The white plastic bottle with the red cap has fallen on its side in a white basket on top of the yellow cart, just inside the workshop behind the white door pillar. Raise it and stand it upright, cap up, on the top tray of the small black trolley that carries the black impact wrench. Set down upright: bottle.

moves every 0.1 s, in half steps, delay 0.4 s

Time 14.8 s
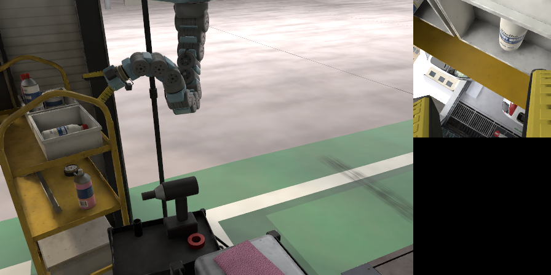C526 R382602565411542483544568441092e466622594

R466540484482506465500
R475532484487504472500
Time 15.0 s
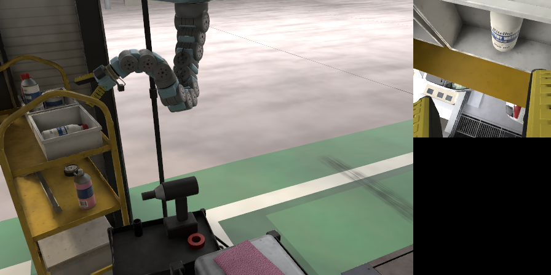C526 R373605563418553478551549429092e460617591

R483524488491504476500
R489516493493504482500
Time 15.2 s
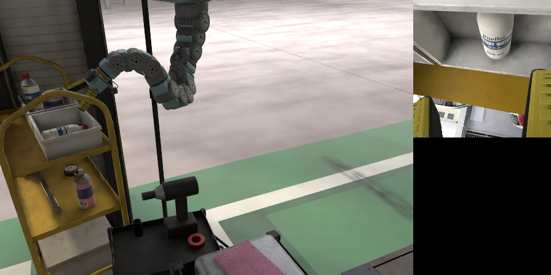C526 R367610560426562475554534423092e453613590

R496510495
R500504497500498497500
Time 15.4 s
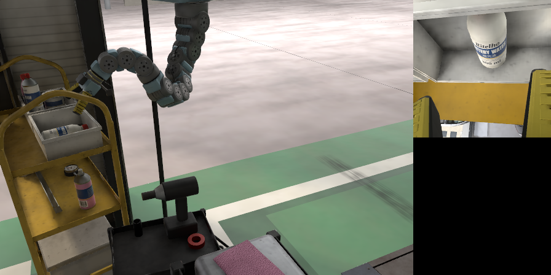C526 R363614559433569474555523420092e447609590

Re519478498
R500500500
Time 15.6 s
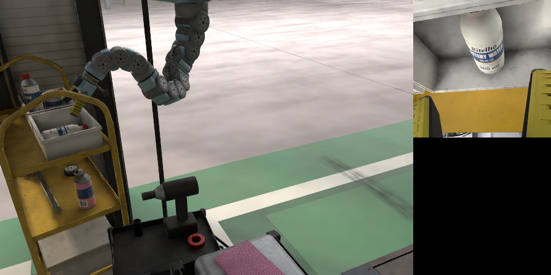C526 R361616558438574473555516418092e442607590

hold
hold
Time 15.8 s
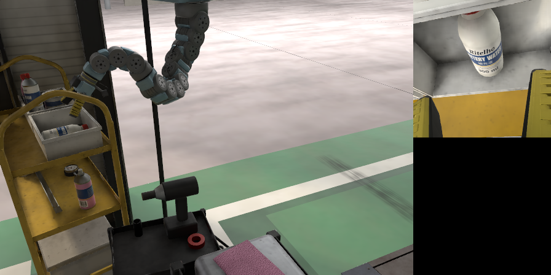C526 R361617557440575472555514418092e440606590

hold
hold
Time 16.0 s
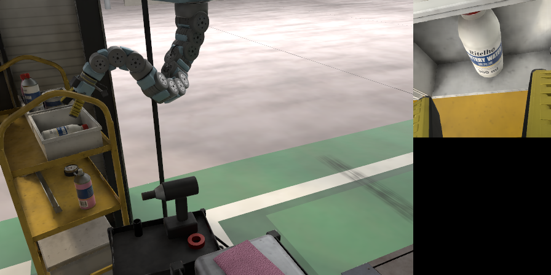C526 R361617557440575472556514418092e441604590

R488506494502496493500
R477516488507492487500
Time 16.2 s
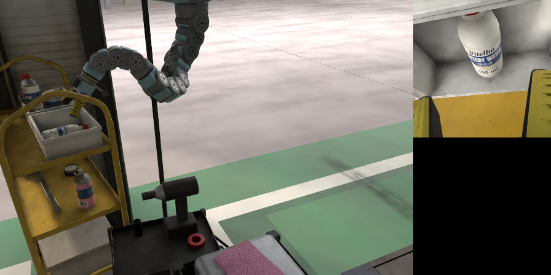C526 R361617557440575472556514418092e442603590

R470538485510490484500e450480515
R476562483510488484500
R482574487504492489500
